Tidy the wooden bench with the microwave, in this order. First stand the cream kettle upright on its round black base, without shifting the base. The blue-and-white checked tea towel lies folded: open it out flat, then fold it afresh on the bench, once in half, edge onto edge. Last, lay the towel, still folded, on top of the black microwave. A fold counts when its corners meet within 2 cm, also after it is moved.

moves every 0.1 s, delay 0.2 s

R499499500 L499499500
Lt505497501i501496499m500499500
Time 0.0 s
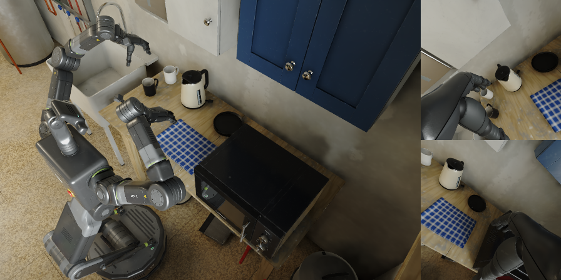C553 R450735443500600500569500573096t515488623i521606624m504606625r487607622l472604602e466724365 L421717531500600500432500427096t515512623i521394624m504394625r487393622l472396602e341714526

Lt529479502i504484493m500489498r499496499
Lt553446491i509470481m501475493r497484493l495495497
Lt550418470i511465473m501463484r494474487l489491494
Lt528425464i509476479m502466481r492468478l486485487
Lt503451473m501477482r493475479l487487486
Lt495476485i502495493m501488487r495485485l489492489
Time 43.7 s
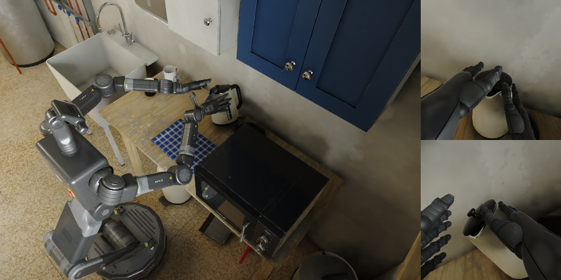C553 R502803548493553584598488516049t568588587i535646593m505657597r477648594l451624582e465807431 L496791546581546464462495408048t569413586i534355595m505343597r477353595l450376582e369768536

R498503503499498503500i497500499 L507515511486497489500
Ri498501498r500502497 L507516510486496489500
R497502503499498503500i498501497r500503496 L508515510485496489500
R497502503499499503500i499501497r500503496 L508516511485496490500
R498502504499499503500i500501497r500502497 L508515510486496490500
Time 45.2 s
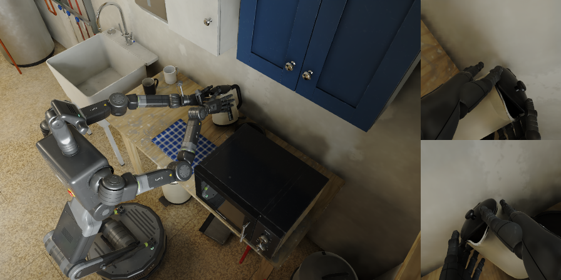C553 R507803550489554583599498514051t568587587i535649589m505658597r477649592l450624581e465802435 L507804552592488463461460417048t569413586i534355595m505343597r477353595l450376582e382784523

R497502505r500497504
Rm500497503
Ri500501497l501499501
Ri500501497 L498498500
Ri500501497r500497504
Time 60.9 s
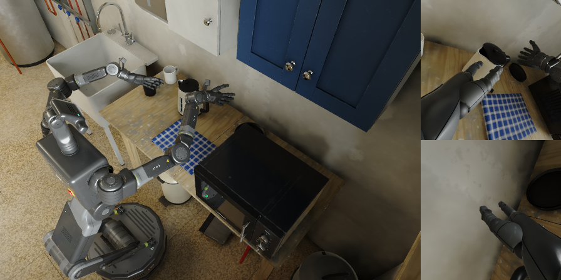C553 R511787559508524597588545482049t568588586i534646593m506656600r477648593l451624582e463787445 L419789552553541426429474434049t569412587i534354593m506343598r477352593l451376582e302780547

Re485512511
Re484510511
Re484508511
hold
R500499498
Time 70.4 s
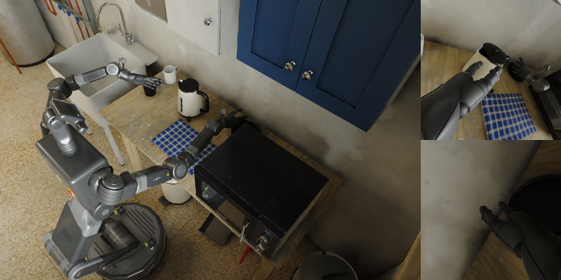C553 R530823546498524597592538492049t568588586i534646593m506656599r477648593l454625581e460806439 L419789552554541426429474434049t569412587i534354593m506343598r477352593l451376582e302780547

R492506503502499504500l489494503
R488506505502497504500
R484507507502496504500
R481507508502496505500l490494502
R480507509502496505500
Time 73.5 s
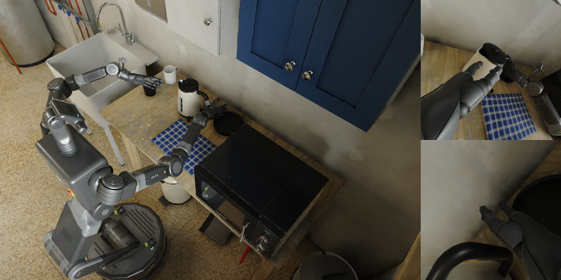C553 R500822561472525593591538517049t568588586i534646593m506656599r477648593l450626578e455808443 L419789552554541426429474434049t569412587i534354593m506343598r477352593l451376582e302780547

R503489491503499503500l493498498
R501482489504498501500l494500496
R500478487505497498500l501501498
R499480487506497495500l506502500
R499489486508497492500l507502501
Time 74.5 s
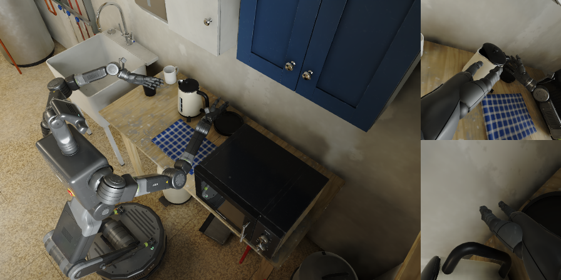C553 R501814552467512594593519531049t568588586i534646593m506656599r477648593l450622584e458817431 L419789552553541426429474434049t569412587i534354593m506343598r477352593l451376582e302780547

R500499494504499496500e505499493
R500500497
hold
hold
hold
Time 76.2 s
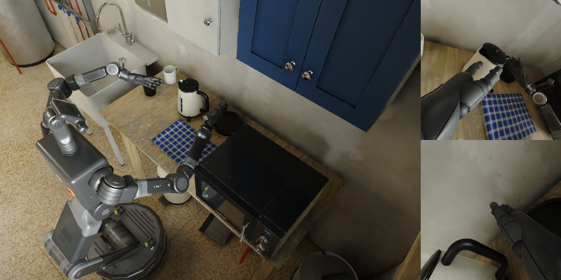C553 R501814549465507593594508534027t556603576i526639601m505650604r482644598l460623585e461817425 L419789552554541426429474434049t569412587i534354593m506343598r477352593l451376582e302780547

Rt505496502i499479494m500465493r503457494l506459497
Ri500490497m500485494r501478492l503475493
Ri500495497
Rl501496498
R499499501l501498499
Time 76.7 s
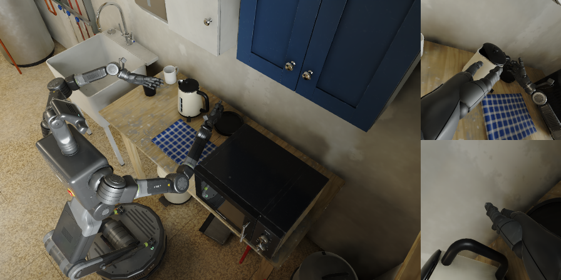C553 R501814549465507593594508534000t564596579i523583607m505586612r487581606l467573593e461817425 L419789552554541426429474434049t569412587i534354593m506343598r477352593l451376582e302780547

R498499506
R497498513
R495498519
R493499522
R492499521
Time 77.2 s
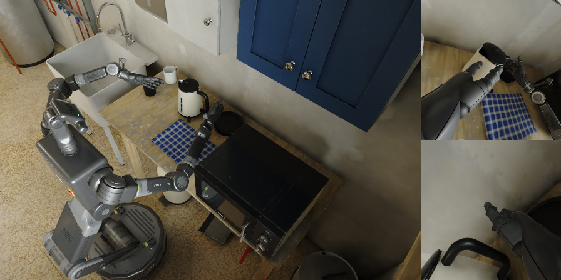C553 R501814552465507593594508534000t565596579i523581605m505584611r487579605l468569591e461816428 L419789552554541426429474434049t569412587i534354593m506343598r477352593l451376582e302780547

R491498519
R491499517
R491498513
R490499508e496495509
R489499505e496499505
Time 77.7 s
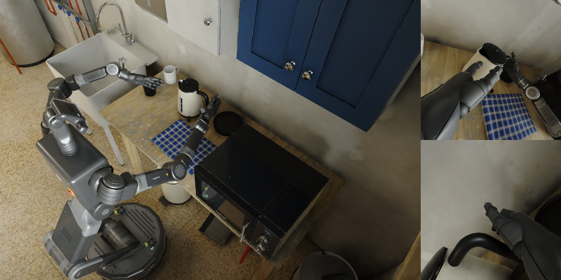C553 R497814563465507593594508534000t565596579i523581605m505584611r487579605l468569591e458810438 L419789552553541426429474434049t569412587i534354593m506343598r477352593l451376582e302780547

R490499503e495502504
R490499502e493505504
R492498501e493505503
R495498501
Rt500499501
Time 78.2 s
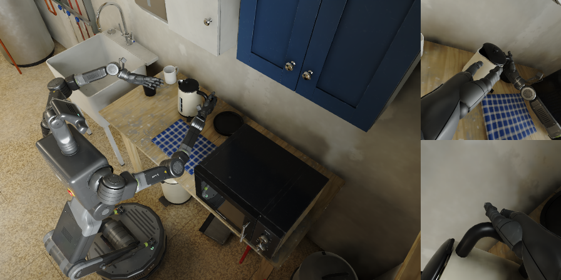C553 R492815566465507594594508534000t565596579i523581605m505584611r487579605l468569591e455810441 L419789552554541426429474434049t569412587i534354593m506343598r477352593l451376582e302780547

R497499500500500500500
hold
Rt500499501
Ri500492497m500491496r501492496l501494497
Ri500487493m500485492r501486493l501489493
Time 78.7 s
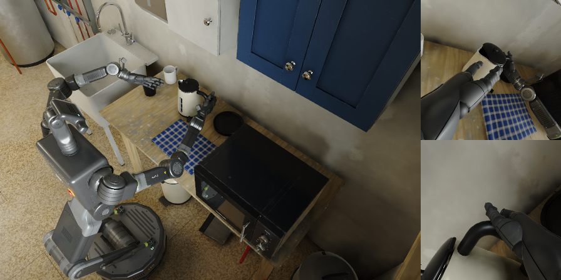C553 R491814567465506594594509534000t564596579i523581605m505584611r487579605l468569591e455811441 L419789552553541426429474434049t569412587i534354593m506343598r477352593l451376582e302780547

Ri500487493m500486492r501486492l501490493
Ri499489492m500488491r500488491l500502502
R498499500i499490491m500489490r500490490
Ri500492490m500491489r500492490
Ri500493490m500492489r500493489
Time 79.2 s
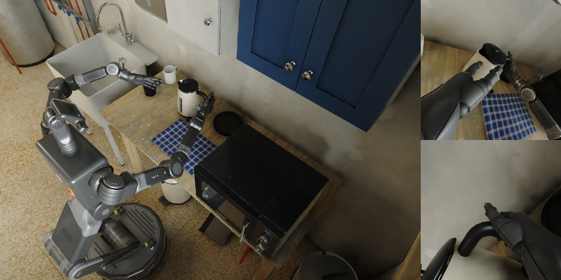C553 R491814566465505594594508534000t564596579i522564595m505566600r488561595l469562588e455811441 L419789552554541426429474434049t569412587i534354593m506343598r477352593l451376582e302780547

R498499501i500494490m500494489
Ri500500501m501493488r500501502
Ri500500499m500496493r500500499l500496497
Ri500499499m500499499r500499499l500496496
Ri500499498m500499498r500499498l500496497
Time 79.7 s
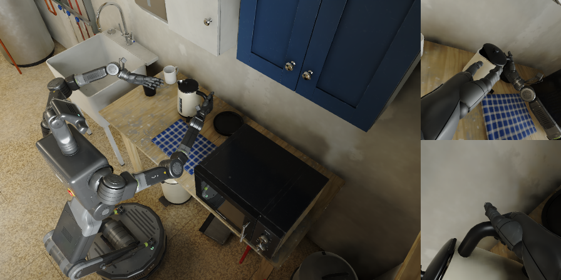C553 R491814567465505594594508534000t565596579i522558587m505555586r488555587l469565590e454811441 L419789552553541426429474434049t569412587i534354593m506343598r477352593l451376582e302780547

Ri500498498r500499498l501497498
Ri500498497r500498497l501497498
Rm500498496l501497497
Ri500498497r500498497l500497497
hold
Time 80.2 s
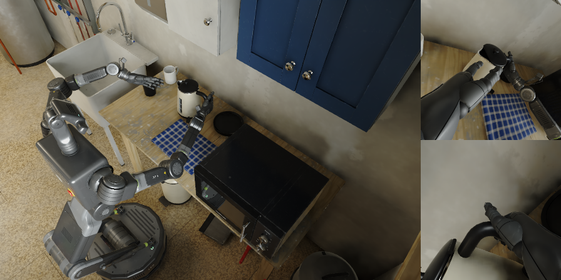C553 R491814566466504594594508534000t565595579i522557586m505555586r488553585l470560586e454811441 L419789552553541426429474434049t569412587i534354593m506343598r477352593l451376582e302780547

Rr500498497
Ri501498497m500498497
hold
Rl500499499
R498499501m500498497r500499497
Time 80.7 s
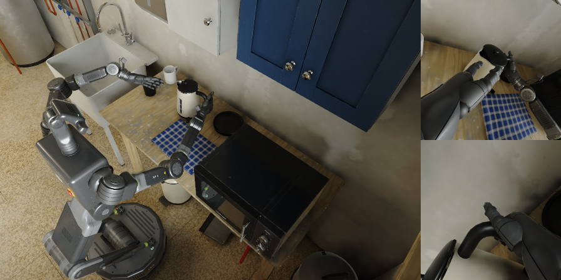C553 R491814566466504594594508534000t566595579i522556585m505554585r488551583l470558584e454811441 L419789552553541426429474434049t569412587i534354593m506343598r477352593l451376582e302780547

R498496502498499500500
R499492502r500499497l500499499
R499489501498500501500i500498497m500498496r500499497l500499499
R500486500499500501500l500499499
R501483498500500501500r500499497l500499499
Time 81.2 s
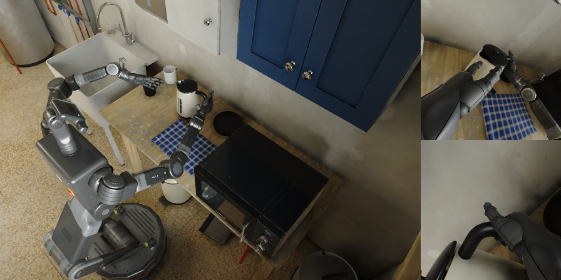C553 R490812567465504594593509535000t566595579i522555585m505553584r488550582l470557583e454811441 L419789552553541426429474434049t569412587i534354593m506343598r477352593l451376582e302780547

R502480497500500501500r500499497
R505479494500500502500t499501500i500498497m500499497r500499497l500499499
R505485493500500503500t497502499i500498497m500499497r500499497l500499499 L500499498
R507486493t494503499m500499497
R507484492501500502500i500499497r500499497l500499499
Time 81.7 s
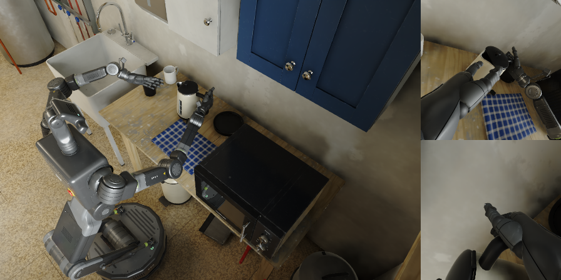C553 R491805566465502594593512535000t564595580i522553582m505551581r488548578l470556582e453811442 L419789552553541426429474434049t569412587i534354593m506343598r477352593l451376582e302780547

R506486491t495502499i500499497m500499497r500499497
R505489492501500501500t496502499i500499497m500499497
R504493494t496502499i500499497m500499497l501499499
Ri500499497m500499497r500499497
Ri500499497m500499497
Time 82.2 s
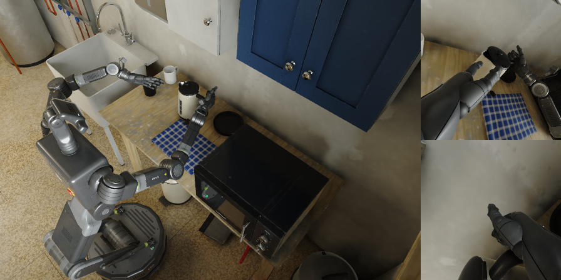C553 R494799564465499594593513535000t557599578i522551577m505550577r488548575l470555581e455811440 L419789552553541426429474434049t569412587i534354593m506343598r477352593l451376582e302780547

Ri500499497m500500497l500499499
Ri500499497m500500497r500499497
Rr500500498
R501499495t502499500i500502508m500502509r500503506l500502503 L500498498
R503499492t506497501i500512523m500516530r500515525l499508507
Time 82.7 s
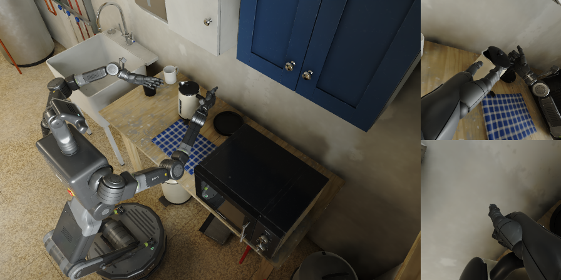C553 R494798564465499594593513535000t555600578i522549572m505549572r488547573l470553579e456811440 L419789552553541426429474434049t569412587i534354593m506343598r477352593l451376582e302780547

R506499486t509496502i501529531m500529536r499528532l498511511
R508500482r499523522l498509507 L500499498
R509501480m500517510l499508504
R507502480i500508502m500511503r499508503l499505502
R505505481501501498500m500507502
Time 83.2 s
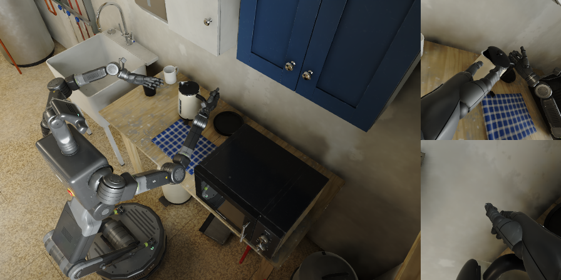C553 R497799558465500594593514535000t564596580i523575604m505576609r487572603l469564590e457813436 L419789552554541426429474434049t569412587i534354593m506343598r477352593l451376582e302780547

R502510483502502496500i500502500
R500513485503502495500
R498514486503502495500
R498516487503502495500
R498516487503502494500
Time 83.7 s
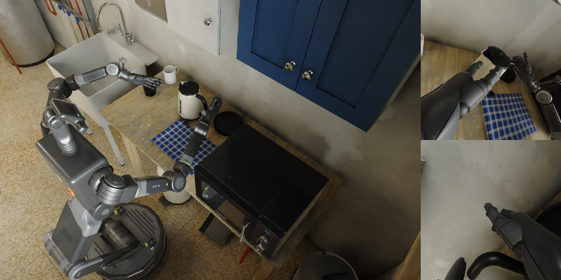C553 R499804550467499594594508533000t564596580i523580605m505584611r486578606l468568591e458819429 L419789552554541426429474434049t569412587i534354593m506343598r477352593l451376582e302780547

R498516487503502495500
R497514488503502495500
R498511491502502496500
R499506494502501497500
R499502496
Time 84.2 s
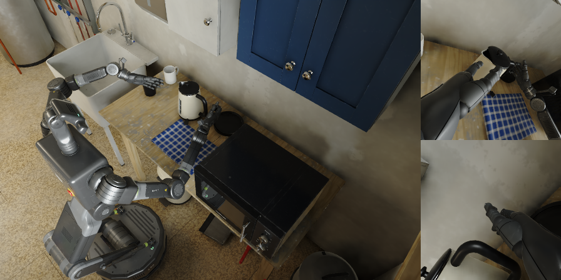C553 R498812545471498596596497529000t564596580i523580605m505584611r486578606l468568591e456825422 L419789552553541426429474434049t569412587i534354593m506343598r477352593l451376582e302780547

hold
R500499499
hold
hold
R499499502
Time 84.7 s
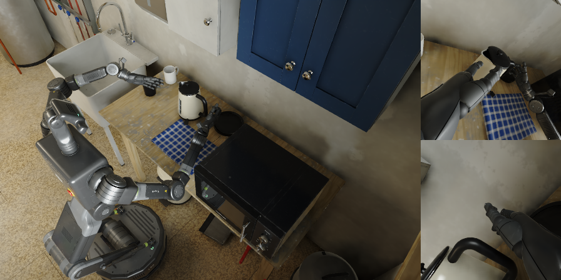C553 R498813544471497596596496529000t564596580i523580605m505584611r486578606l468568591e456826420 L419789552554541426429474434049t569412587i534354593m506343598r477352593l451376582e302780547

R497499507
R494499513
R492499518
R492498519
R492498519
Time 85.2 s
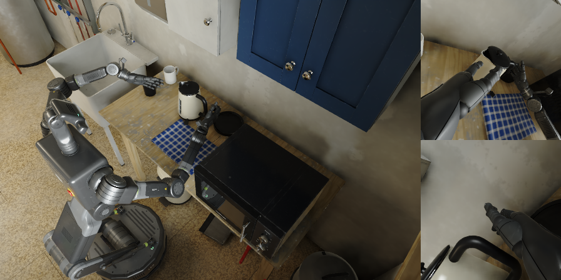C553 R496813549471497596596496529000t564596580i523580605m505584611r486578606l468568591e455824425 L419789552554541426429474434049t569412587i534354593m506343598r477352593l451376582e302780547

R493499515
R492499510
R491499507
R491498504
R491499502
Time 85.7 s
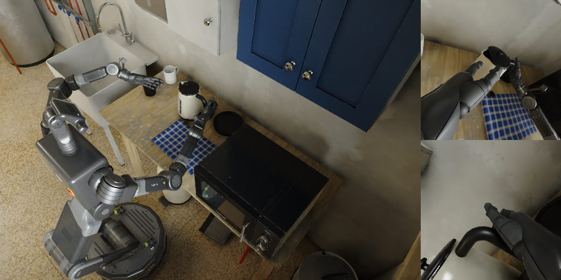C553 R492813556471497596596496529000t564596580i523580605m505584611r486578606l468568591e453822432 L419789552553541426429474434049t569412587i534354593m506343598r477352593l451376582e302780547

R492499499
R492499497
R493498495
R494499495
R496499497
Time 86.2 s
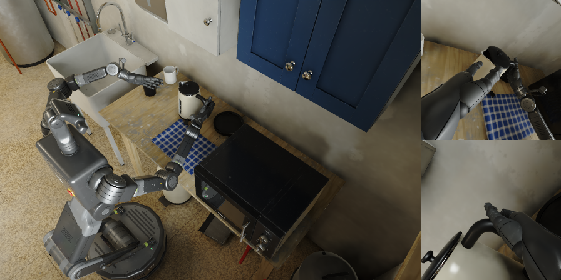C553 R488813557471497596596496529000t564596580i523580605m505584611r486578606l468568591e446826433 L419789552553541426429474434049t569412587i534354593m506343598r477352593l451376582e302780547

R498499498
hold
Rt500499500
hold
hold
Ri500487493m500486492r501487492l502490493
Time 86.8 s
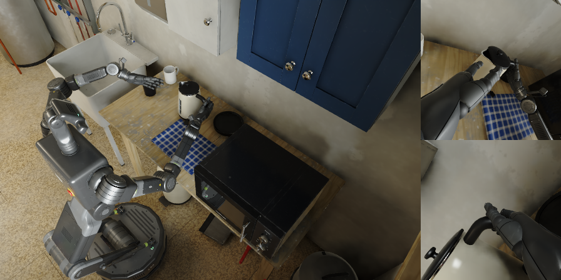C553 R487813556471497596596496529000t564596579i523580605m505584611r486578606l468568591e445827433 L419789552554541426429474434049t569412587i534354593m506343598r477352593l451376582e302780547

R499499498
Ri500488492m500486492r501487492l500501501
Rt500501500i499490491m500488490r501489490l499506504
Ri499491491m500490490r500491490
Ri500492490m500491489r500492489
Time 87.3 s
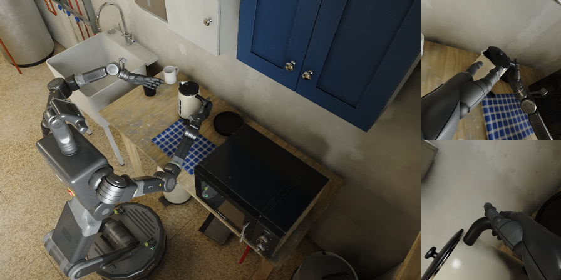C553 R487813556471497596596495529000t565595580i523565595m505566601r488562595l469565590e445827433 L419789552553541426429474434049t569412587i534354593m506343598r477352593l451376582e302780547

Ri500500501m500493489r500494489
Rm500494489r500494489
Rm500494488r500501502
Ri500499499m500500499r500500499l501496496
Rm500500499r500500499l501495496
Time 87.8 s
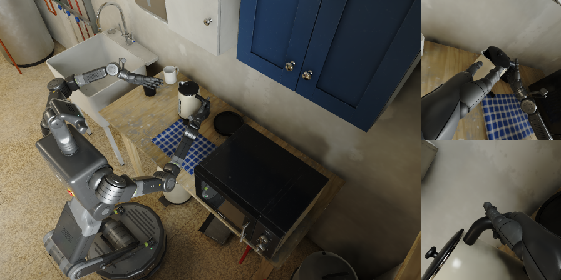C553 R486813556471497596596495529000t566595579i522561592m505554583r488552581l468568591e445827433 L419789552554541426429474434049t569412587i534354593m506343598r477352593l451376582e302780547

Ri500498497m500499498r500499498
Ri500497497m500499498r500499498l500496498
Ri500497496m500499497r500499497l500496498
Ri500497496m500499497l500496498
Rr500499497l501497498
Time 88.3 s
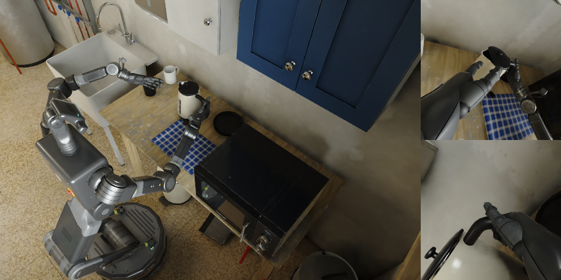C553 R486813556471497596596495529000t566596579i522558589m505552582r488552581l469562586e445827433 L419789552554541426429474434049t569412587i534354593m506343598r477352593l451376582e302780547

R500499497i500498497m500499497
Ri500498497m500499497r500499497
R500499497m500499497
R499499497i500498497m500499497
Rm500499497r500499497l500499499
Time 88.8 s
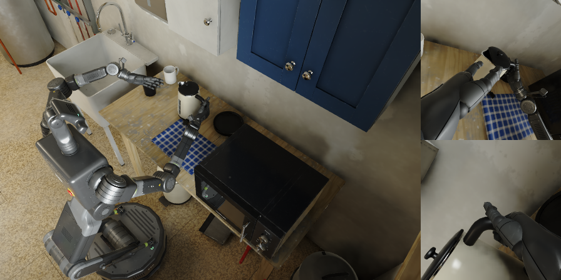C553 R486813556471497596596495529000t566596579i522555586m505550579r488551579l470559585e444828433 L419789552554541426429474434049t569412587i534354593m506343598r477352593l451376582e302780547

Ri500498497m500499497
R500499498i500498497m500499497
Rm500499497r500499497l500499499
Ri500498497m500499497
Rm500499497l500499499
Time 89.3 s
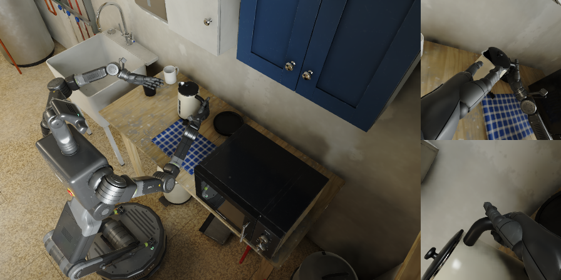C553 R486813556471496596596495529000t566596579i522552584m505549577r488550578l470558584e444828433 L419789552553541426429474434049t569412587i534354593m506343598r477352593l451376582e302780547

Ri500498497m500499497r500499497l500499499
Rm500499497
Ri500498497m500499497l500499499
Rm500499497r500499497l500499499
Ri500499497
Ri500499497m500500497l500499499
Ri500499497m500500497r500499497
Rl500499499
Ri500499497m500500497
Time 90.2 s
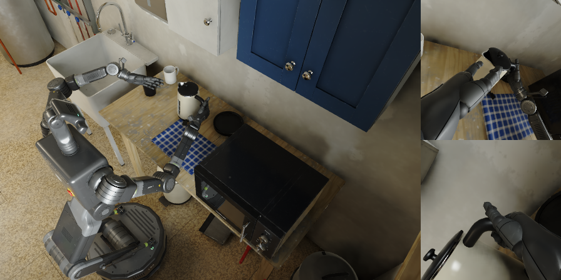C553 R486813556471496596596495528000t567595579i522549581m505546574r488547575l470556582e444828433 L419789552554541426429474434049t569412587i534354593m506343598r477352593l451376582e302780547

Ri500499497r500499497l500499499
Rm500500497
Ri500499497
Ri500499497m500500497l500499499
Rr500499497
Ri500499497m500500497
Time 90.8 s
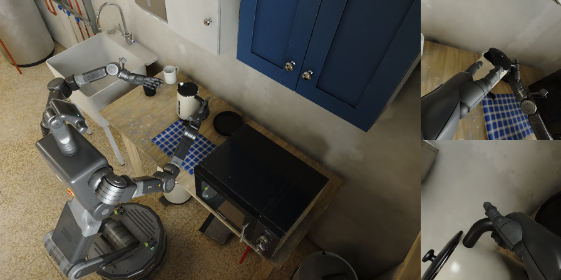C553 R486813556471496596596495528000t567595579i522547580m505545573r488546574l470555582e444828433 L419789552554541426429474434049t569412587i534354593m506343598r477352593l451376582e302780547

Rm500500497l501499499
Ri500499497
Ri500499497m500500497
Rr500499497l500499499
Ri500499497m500500497
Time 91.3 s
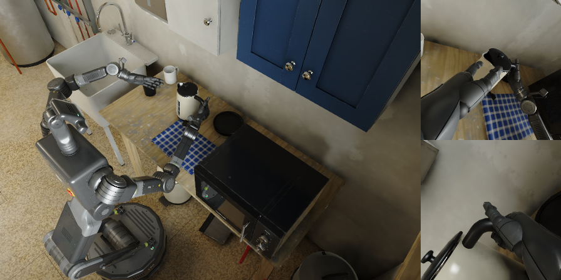C553 R486813556471496596596495528000t567595579i522546579m505544572r488545573l471554581e444828433 L419789552554541426429474434049t569412587i534354593m506343598r477352593l451376582e302780547

Rm500500497l500499499
Ri500499497m500500497l500499499
Ri500499497m500500497
Rm500500497l500499499
Ri500499497m500500497r500500497
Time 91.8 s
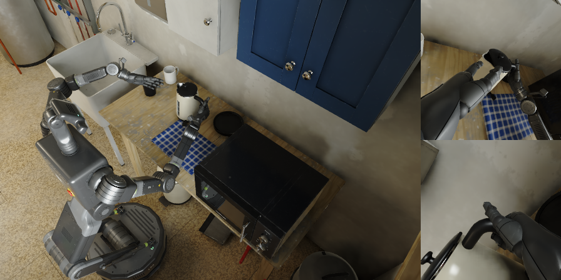C553 R486813556471496596596495528000t567595579i522545578m505543571r488544572l471553581e444828433 L419789552554541426429474434049t569412587i534354593m506343598r477352593l451376582e302780547

Rm500500497l500499499
R500498499499500501500i500499497r500500497
R500496499i500499497m500500497l500499499
R501493499500500501500r500500497
R501489499501499501500i500499497m500500497
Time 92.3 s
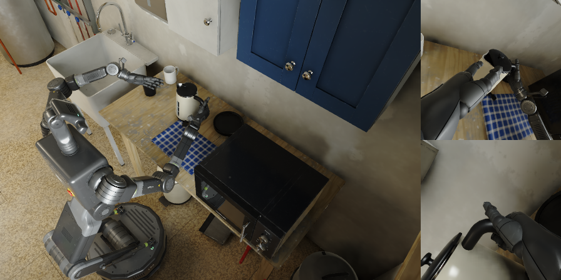C553 R486813556472496596596496528000t567595579i522544577m505543570r488543572l470552580e443828433 L419789552553541426429474434049t569412587i534354593m506343598r477352593l451376582e302780547

R500486500501499501500i500499497m500500497r500500497l500499499
R501483499501500502500m500500497
R501482498501500502500i500499496m500500497r500500497l500499499
R503481498502500502500m500500496
R504480499t497501500i501500495r500500497
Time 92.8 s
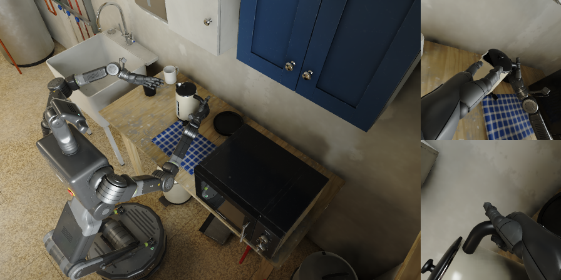C553 R487809556472495596596497528000t565596579i521541576m505541568r488542570l470552579e442828435 L419789552554541426429474434049t569412587i534354593m506343598r477352593l451376582e302780547

R505477499502500504500i501500495m500501496l501499499
R506476499502500505500t497501500i501500495m500501496r500500498e506492506
R506478500503499506500t496502499i500501495m500501497r500500498e508490505
R508481501502500506500t495502499i500501495m500501497r500500498l500498499
R508482501502500506500t495502499i500501495m501501497r500500498
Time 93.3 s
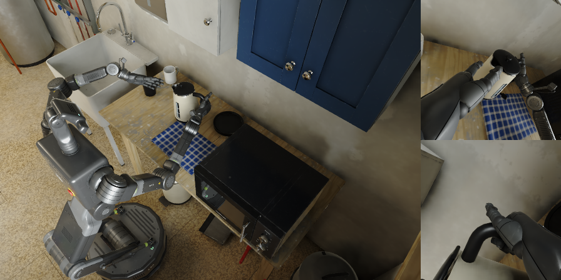C553 R489801557472491595596499528000t561597579i521537572m505538564r488540567l471552579e445825436 L419789552553541426429474434049t569412587i534354593m506343598r477352593l451376582e302780547

R505485500t496502499i501501495m501501497r500500498
R503489498501500505500t497501500i501501495m501501497r500500498
Rt500500501i501501495m500501497r500500498l500499499
R501495498t504498501i501501495m500501497r500500498
Rt506497501i501501495m500501497r500500498
